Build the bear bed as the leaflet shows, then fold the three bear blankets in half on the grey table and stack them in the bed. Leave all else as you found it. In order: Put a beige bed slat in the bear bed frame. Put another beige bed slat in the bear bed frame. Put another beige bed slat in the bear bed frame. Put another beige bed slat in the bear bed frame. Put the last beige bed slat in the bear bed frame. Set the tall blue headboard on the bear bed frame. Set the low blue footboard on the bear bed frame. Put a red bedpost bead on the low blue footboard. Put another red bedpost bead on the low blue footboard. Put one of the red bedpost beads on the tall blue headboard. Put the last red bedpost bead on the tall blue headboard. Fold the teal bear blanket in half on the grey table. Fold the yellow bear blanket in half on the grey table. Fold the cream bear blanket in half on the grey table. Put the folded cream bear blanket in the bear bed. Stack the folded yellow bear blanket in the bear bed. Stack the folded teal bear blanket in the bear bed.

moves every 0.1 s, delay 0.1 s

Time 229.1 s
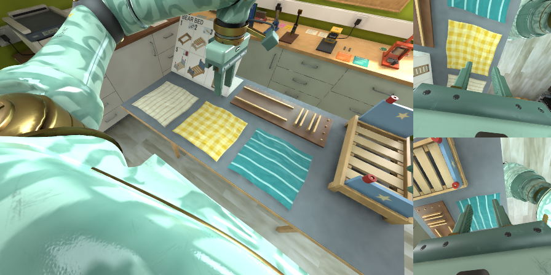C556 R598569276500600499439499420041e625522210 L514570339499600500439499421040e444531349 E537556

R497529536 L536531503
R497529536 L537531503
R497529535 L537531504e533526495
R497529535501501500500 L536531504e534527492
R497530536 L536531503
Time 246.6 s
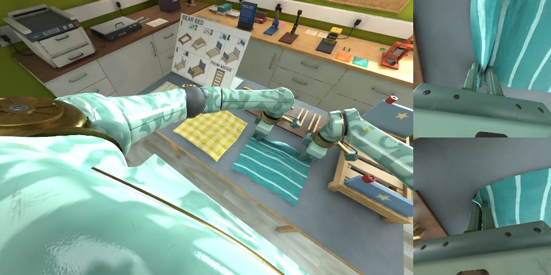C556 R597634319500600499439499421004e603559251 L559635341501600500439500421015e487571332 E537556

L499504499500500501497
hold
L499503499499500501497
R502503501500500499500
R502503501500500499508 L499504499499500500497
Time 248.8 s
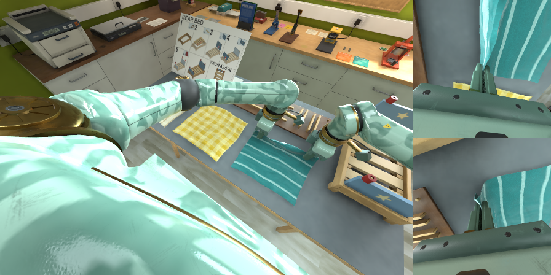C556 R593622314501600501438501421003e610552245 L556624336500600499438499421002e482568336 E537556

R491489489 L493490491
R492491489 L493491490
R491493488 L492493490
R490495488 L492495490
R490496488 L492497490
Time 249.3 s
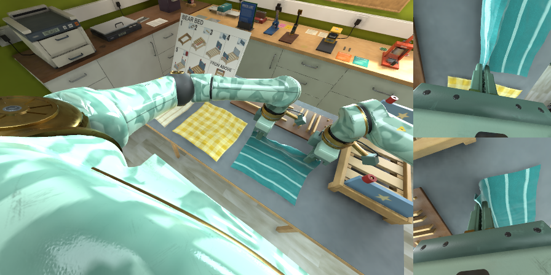C556 R588617308501600501438501421003e613549241 L552619332500600499438499421002e479566338 E537556

R491498488 L492499490
R491500487 L492500489
R490503487 L492502489
R490504488 L492503490
R491506489 L493505490
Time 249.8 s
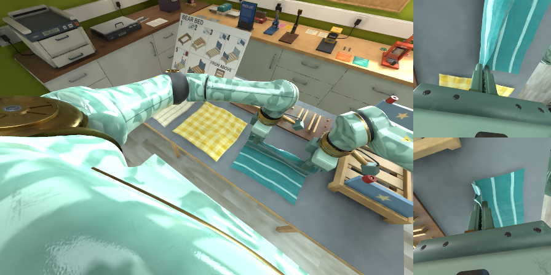C556 R583617302501600501438501421003e615550238 L547619326500600499438499421002e476566340 E537556

R492508489 L493507491
R492510489 L493508491
R492510490 L493509491
R492511490 L494510492
R493513491 L494511493
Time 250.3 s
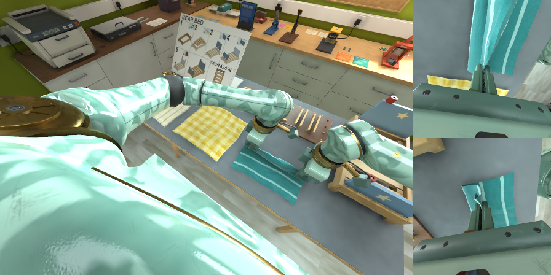C556 R579621296501600501438501421003e616553235 L544623321500600499439499421002e473568339 E537556

R494514492 L494512493
R494514493 L495512494
R495513494 L496511495
R496511495 L497510495
R498508497 L498507497
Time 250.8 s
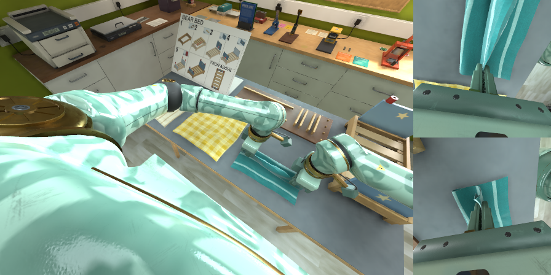C556 R575629292501600501438501421003e615558234 L541630318500600499439499421002e471573338 E537556

R499505498 L499504498
hold
R499500499
hold
hold
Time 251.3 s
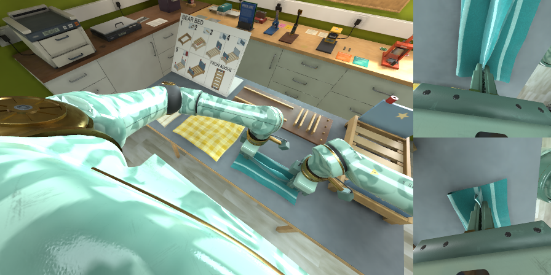C556 R575631291501600501438501421003e615559233 L541632317500600499439499421002e470574337 E537556

R500498499500500500540 L499498499500500500540
R500497499500500500540 L498497499500500500540
R499497499500500500525 L498497498500500501537
R499498499 L498498498
hold
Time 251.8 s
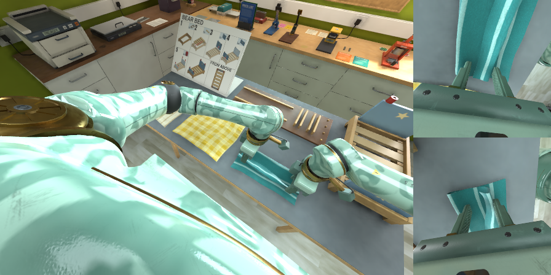C556 R575631291501600501438501421045e615559233 L540631317499600499438499421045e470573338 E537556

hold
R499499500
hold
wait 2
R499500499500500500530 L500499498501500499530
R498500497 L499500497
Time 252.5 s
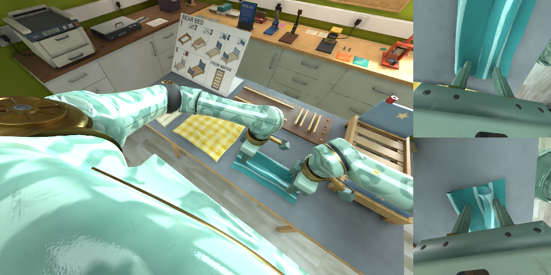C556 R575630291501600501438501421046e615558233 L540631316499600499439499421045e470573338 E537556

R497500495499500501500 L497501496
R496500495 L496501495
R496501495 L496503495501500500500
R496502494500499500500 L497505496
R496504495 L497506496
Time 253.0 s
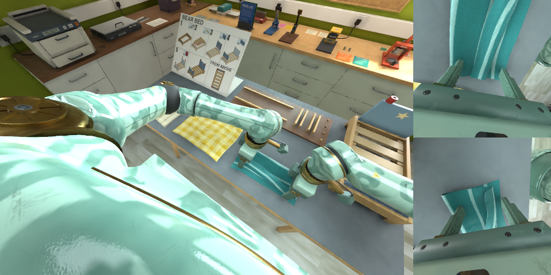C556 R573631288500600500438500421075e615559232 L539632314500600500439500421075e469574337 E537556

R496504496 L497505496
R496503495 L497504496
R496502494 L496502495
R496501494 L495501494e496505499
R495500494 L495500494
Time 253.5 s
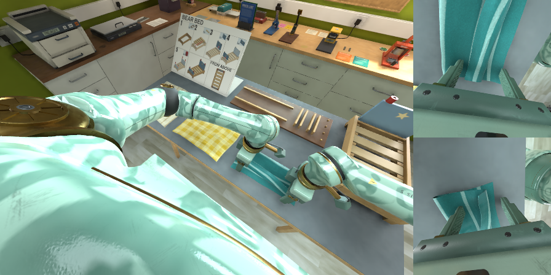C556 R571633286500600500439500421075e615560231 L537634312500600500438500421075e468575337 E537556

R495499494 L495500494
R496499493 L496499493
R496500493 L496499493
R496500494 L495499493
R495500494 L495500494
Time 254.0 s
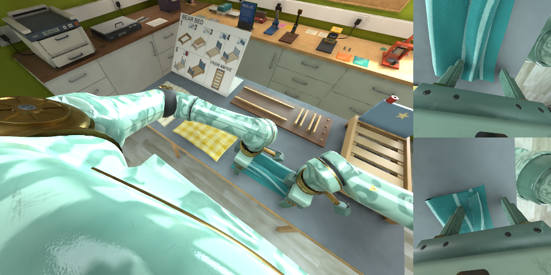C556 R569632282500600500439500421075e616561230 L534633308500600500439501421075e467576337 E537556

R495500494 L495500494
R495499494 L495499494
R496499494 L496499494
L498500496
L499500498
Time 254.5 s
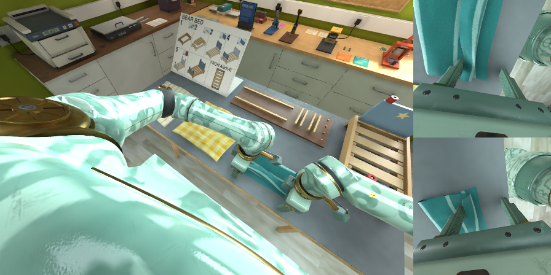C556 R567632279500600500439500421075e616561229 L532633305500600500439500421075e466577337 E537556

hold
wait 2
R497499498 L497499498
R495498496 L495499496
R495498494 L495499494
R495499494 L495499493
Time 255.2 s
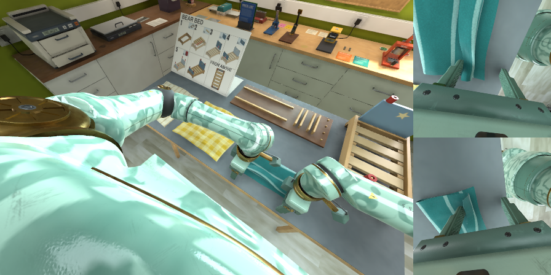C556 R565632279500600500439500421075e616561229 L531633304500600500439500421075e465577337 E537556

R495499494 L495498493
R496499494 L495498494
R496499494 L496498494
R495499493 L496499494
R495499493 L496499493
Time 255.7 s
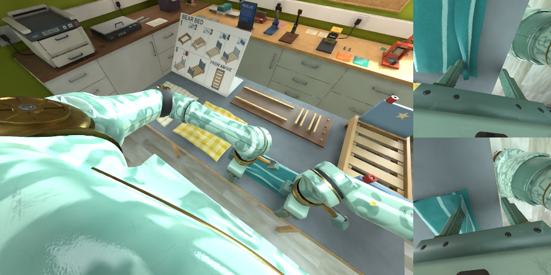C556 R563632276500600500439500421075e616562229 L529633301500600500439500421075e465576337 E537556

R496498494 L495498493
R496497494 L495497494
R496497495e501496501 L496496495
R496496495 L497495495
R497495495 L497495495
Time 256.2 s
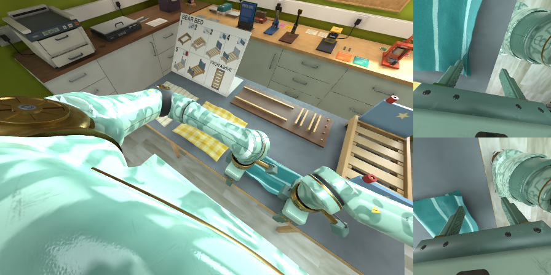C556 R561631272500600500439500421075e617562228 L526631298500600500439500421075e465576337 E537556

R497495495 L496495495
R497495496 L496494495
R496495496 L496494495
R497495496 L497495495
R497496496 L498496497
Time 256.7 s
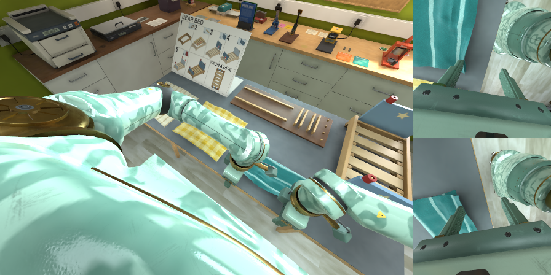C556 R559628270500600500439500421075e617560228 L524629295500600500439500421075e465575338 E537556

R498497497 L499497498
hold
hold
R500500500
hold
R500499500500500500494 L500499500500500500494
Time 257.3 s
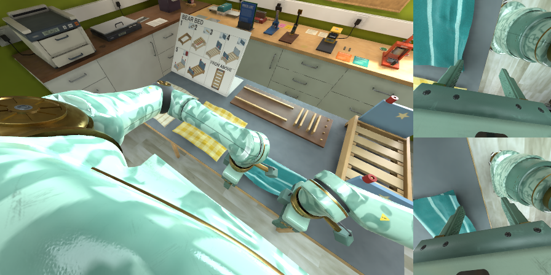C556 R559627269500600500439500421075e617560228 L524628295500600500439500421075e465574338 E537556

R502497503 L501497502
R504494507 L504493506500500500494
R509488513501501500496 L509487513500500500496e501493504
R514484519 L513482520
R519484526 L518483528
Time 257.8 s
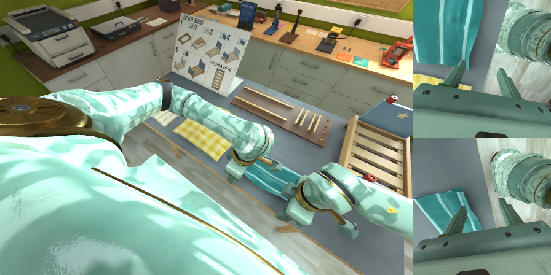C556 R561623273500600501438500421065e618558229 L527624299500600500438500421065e466572339 E537556

R522488531 L521486533
R524493534 L523493535499500500500
R525498535 L524498536
R525502535 L524502536e509503496
R525504534 L524504536
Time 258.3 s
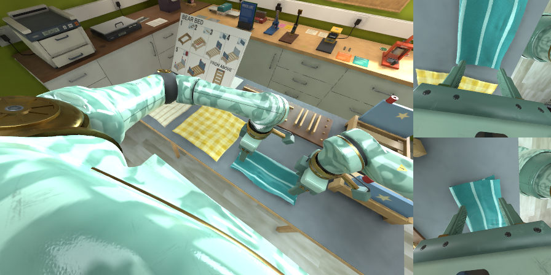C556 R574619291499600500438500421065e617553233 L539619317499600499438499421065e469567341 E537556

R525504534 L524505535
R525504535 L524505536
R525504535 L524505536
R524504534 L524505535
R522504531 L522504532
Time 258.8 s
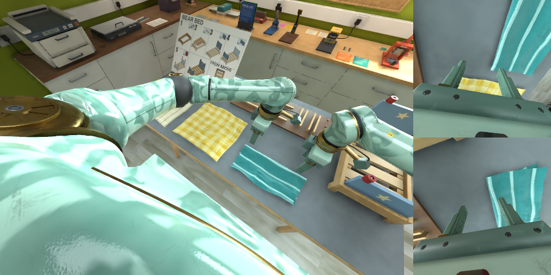C556 R587622310499600500438499421065e612553241 L552622336499600499438499421065e478567338 E537556

R519503526 L518504527501500499500
R513502518 L513502520
R508501511 L508501512
R503500505
L501500501
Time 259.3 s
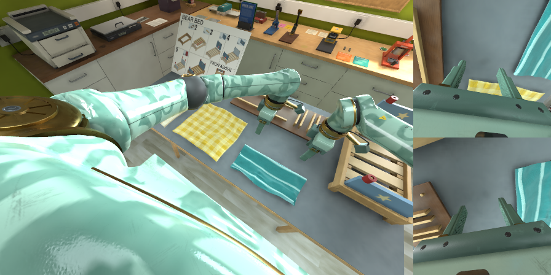C556 R595623320499600500438500421065e605553250 L559624348500600499439499421065e488565334 E537556

L500500500
hold
hold
B500505500
B500513500
B500523500
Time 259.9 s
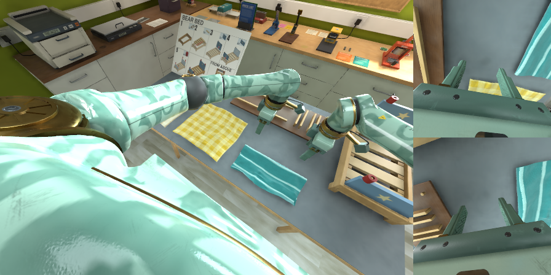C556 R595623321499600501438500421065e605553250 L559624348500600500438500421065e488566334 E537556

B499532500
B499540500
B500547500
B500552500
B499555500
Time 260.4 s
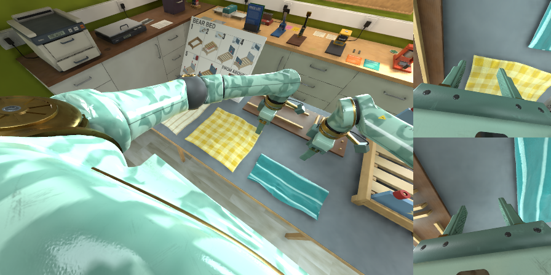C556 R595623320499600501438500421065e605553250 L559624348500600500438500421065e488566334 E537556

B499557500
B499557500
B499556501
B499553501
R500500500 B500548500
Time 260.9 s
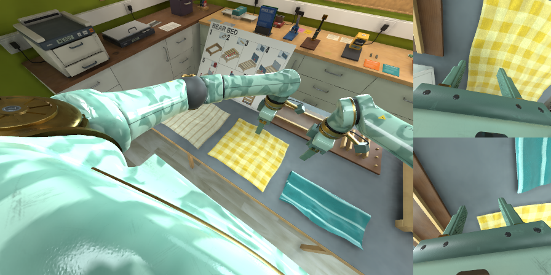C556 R595623320500600500438500421065e606553250 L560624348500600500438500421065e488566334 E537556

B500542500
B500534500
B499526500
B499517500
B500507500
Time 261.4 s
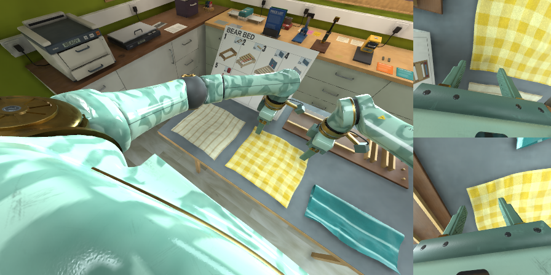C556 R595623320500600500438500421065e607553249 L560624348500600500438500421065e489566333 E537556

hold
hold
hold
hold
R499501500 L499502499
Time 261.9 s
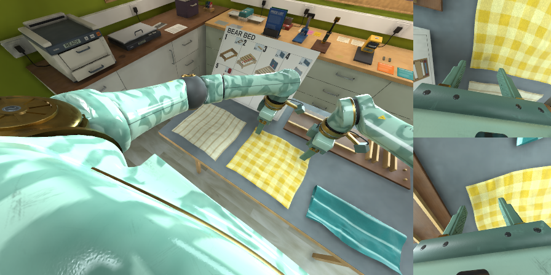C556 R595623320500600500438500421065e606553250 L560624348500600500438500421065e488566334 E537556

R501505500 L501505498
R502510500 L502510497
R502514500 L502513496
R501516500500499499500 L501515496
R501515500 L501515497
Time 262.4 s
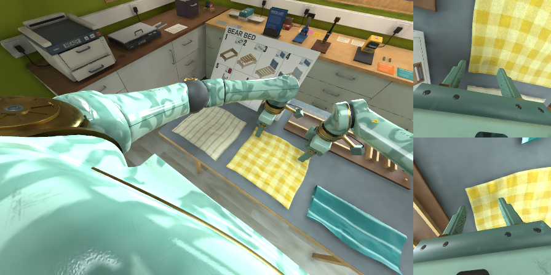C556 R596628321500600500438500421065e604555250 L560629347500600500438500421065e489567333 E537556

R501511500 L501512499
R500507499 L501507499
hold
L499500500
R500499500
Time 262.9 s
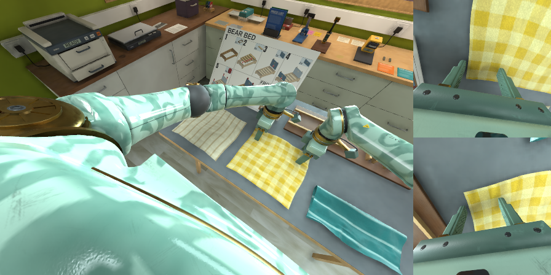C556 R596633321500600500439500421065e603558251 L561633346500600500438500421065e490570331 E537556

hold
hold
R500501500 L500501499
R500502500 L500502499
R499503499 L500503500
R499503499 L500503500
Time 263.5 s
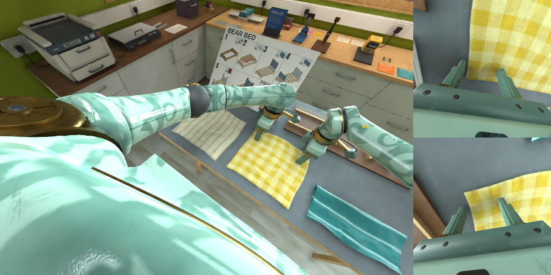C556 R596633321500600500439500421065e602559251 L561634346500600500438500421065e490570331 E537556

R500503499 L499503499
R500503500 L499503499
R500503500 L499503500
R500504500 L499504500
hold
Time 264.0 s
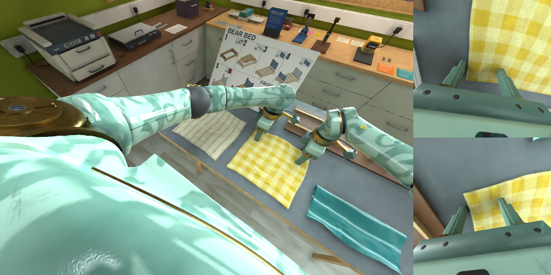C556 R596635321500600500439500421065e602559252 L561635347500600500438500421064e491570330 E537556

hold
R500503500500500500497 L499503500500500500497
hold
L499503500501500499497
R500503500501500499497 L500503501
L500503501501500500497
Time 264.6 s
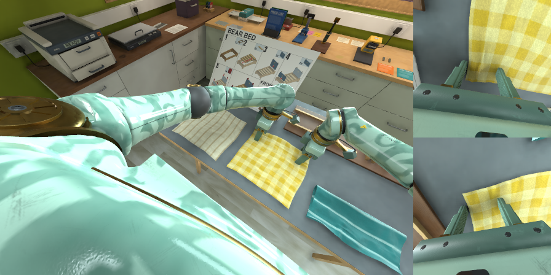C556 R596635321500600499439499421062e602559252 L561635346500600499438500421059e491570331 E537556

R501503501501500499497
L500503502501500500497
R502503502500500500497
L501503502500499499497
R502503502501500499497
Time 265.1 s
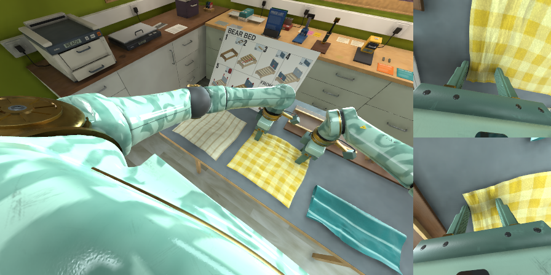C556 R596635321500600499439499421055e602559252 L561635346499600500438500421054e491570331 E537556

R501503501 L500504502501500500497
R501503501501500499497
L500503502501500499497
R502504502501500500497
L501503502501500500497
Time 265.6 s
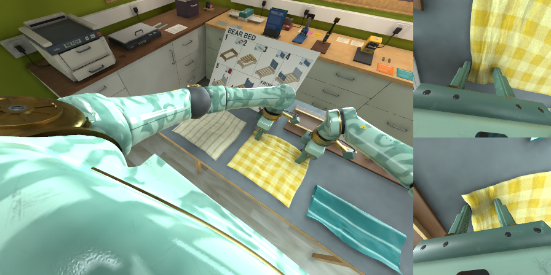C556 R596634321500600500439500421050e602559252 L561635346500600500439499421047e491570331 E537556

R502503502501501499497 L501504502501500500500
L501504502500500499497
R502503502500500499497
R502504502 L501503503501500500497
R502504502501500499497
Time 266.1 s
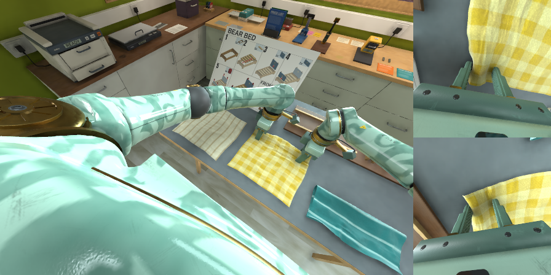C556 R596635321500600499439499421043e602559252 L561635346500600499438499421042e491570331 E537556

L501503502501500499497
R502503501501500499497 L500503502
L500504502501500500497
R503503502501500500497
L500504502500500500497
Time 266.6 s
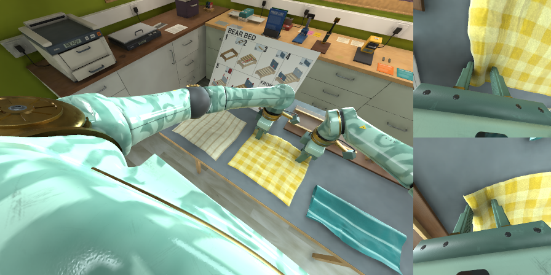C556 R596634321500600499439500421038e602559252 L561635346500600500438500421035e491570331 E537556

R502504502500500499497 L500503502
R502504501 L501503503501499499497
R502504501501500499497
L500504502501500500497
R502503502501500499497
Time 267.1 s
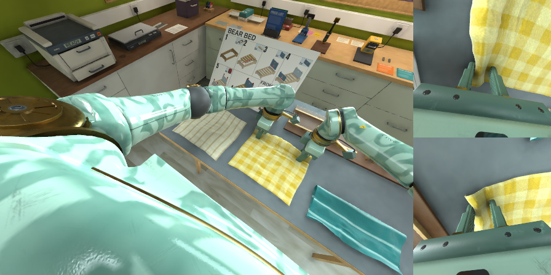C556 R596634321500600499439499421031e602559252 L561635346500600500439500421031e491570331 E537556

L500504502500500500497
R502503502500500500497 L500503502
R502504501 L501503503501500499497
R502503501501500499497
L500504502501500500497
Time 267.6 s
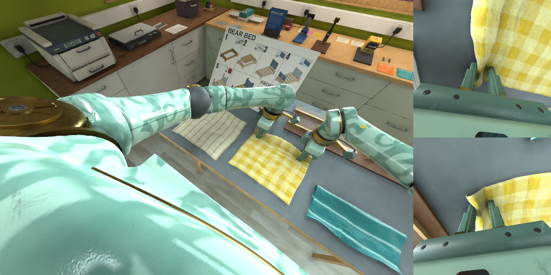C556 R596634321499600499439499421026e602559252 L561635346500600500439500421024e491570331 E537556

R502504502501500499497
L500503502500500500497
R502503502500500500497
L500504502500500500497
R502503501501500499497
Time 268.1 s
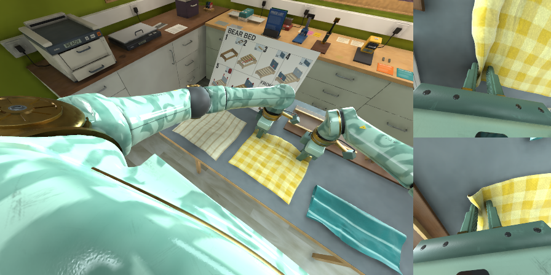C556 R596634321500600499439499421019e602559252 L561635346500600499439499421016e491570331 E537556

R502503501501500499500 L500503502501500500497
R502504501500500500497
L500503503501500499497
R502504501500500499497
R502503501 L500504502500500500497
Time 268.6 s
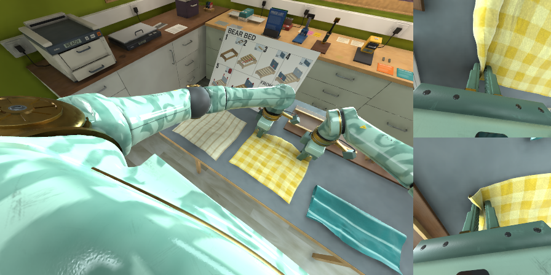C556 R596634321499600500439499421014e602559252 L561635346500600500439500421012e491571331 E537556

R503503501501500499497
L501504502500500500497
R502504501500500500497 L500503502
R502504501
hold
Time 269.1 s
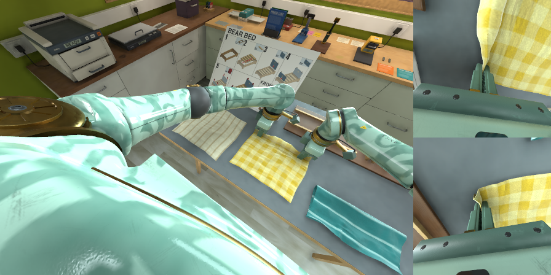C556 R596634321500600500439500421003e602559252 L561635346500600499439500421003e491570331 E537556

R502503501 L500504501
L500504501501500500496
hold
hold
R501501500501500499497 L500501501500500500504
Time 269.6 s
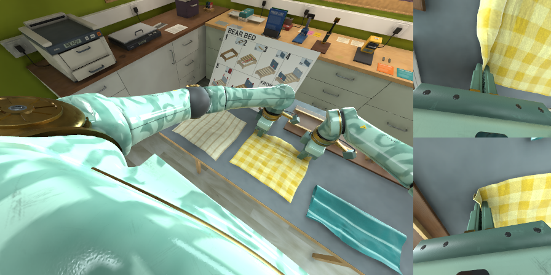C556 R596634321500600500439499421003e602559252 L561635346500600500438500421003e490571331 E537556

R501498500 L499498500
R499492498 L497492498
R496486495500501500504 L496486495
R494482492 L494482493
R493480491500500500500 L493481492
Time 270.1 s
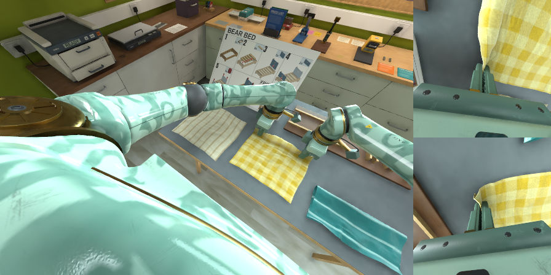C556 R595630319501600501438501421003e604558250 L559631345500600500439501421003e488570332 E537556

R492481490 L493482492499500501500
R492483489 L492483491
R491484488 L491484490
R490485488 L490486489
R490488487 L490489488
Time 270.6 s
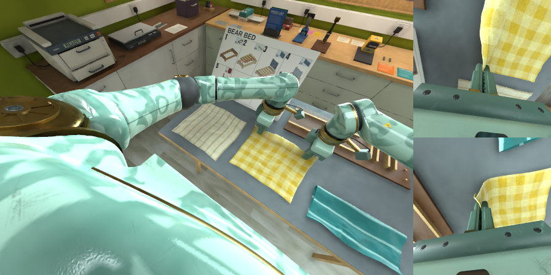C556 R590621314501600501438501421003e610552245 L555622340500600500439500421003e483567336 E537556

R490491487 L490491488
R490493487 L489493488
R488495486 L489495488
R488498485 L489498487
R489501486 L489501487
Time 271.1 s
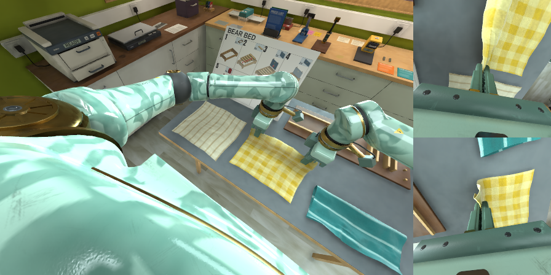C556 R585617307501600501438501421003e613550241 L550618333500600500439500421003e477566339 E537556

R490504486 L489503488
R490506487 L489505488
R490508487 L489508488
R490510487 L490510489
R491511488 L490511490
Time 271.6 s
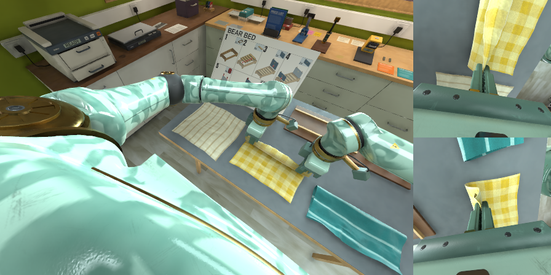C556 R579620300501600501438501421003e615552238 L544621327500600499439500421003e472567340 E537556

R492513489 L491513491
R492515490 L492514492
R493515491 L492515492
R495514492 L493514493
R496513493 L495512495
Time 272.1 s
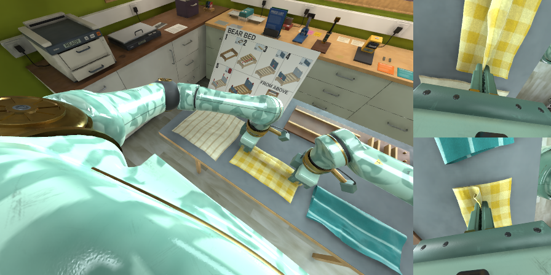C556 R575627295501600501438501421003e614557236 L540628322500600499439499421003e469572339 E537556

R497509495 L497509497
R499506497 L498506499
L499502500501500500500
hold
hold
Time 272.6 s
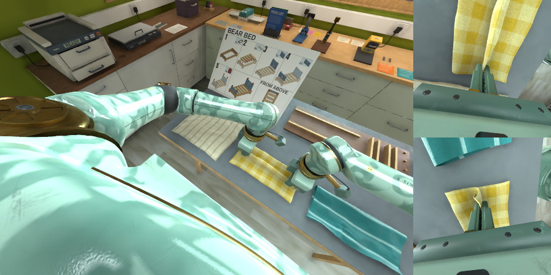C556 R574631293500600501438501421003e614560235 L539631320500600499439500421003e468574338 E537556

hold
R500499499500500500540 L499499500500500500540
R499498498500500500540 L498498499500500500540
R498498498500500500540 L498498498500500500540
R498499498499500500532 L498499498501500501532
R497500496 L498501496
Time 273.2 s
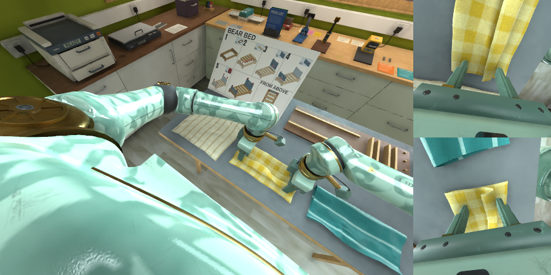C556 R573631292500600501438501421060e614560234 L538631320500600500439500421060e467574338 E537556

R496502495 L497503495
R496504494 L496505495
R496505495 L496506495
R496505495 L496505495
R496503494 L495503494
